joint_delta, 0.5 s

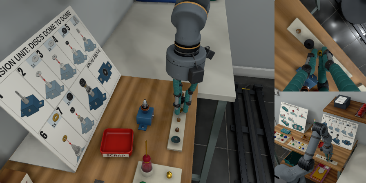R joints 30 -27 38 123 -5 22 -99, 510 -93 24, 0 0 -100, -100 0 0, 16. Torso joints 796. Camera 494 448 529, 21 -74 -63, -97 -23 -4

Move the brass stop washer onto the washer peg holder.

R500500501501501498500515
